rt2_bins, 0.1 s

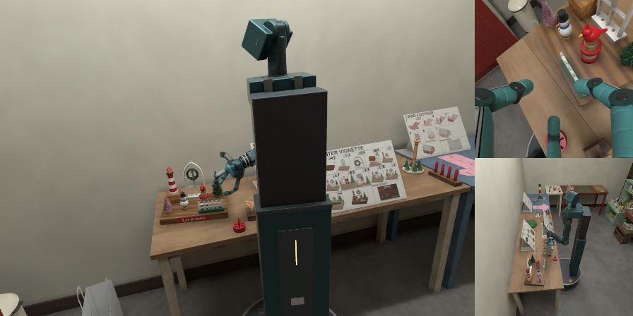R 264 249 195, 10 67 -73, 52 -66 -54, 61, tips 0 -39 152, 33 19 153, -34 20 152. Base. Camera -922 156 783, 93 0 -36, -4 -99 -10

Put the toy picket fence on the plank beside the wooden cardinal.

0 128 128 128 128 128 128 149 128 128 128 128 128 128 128 128 128 128 128 128
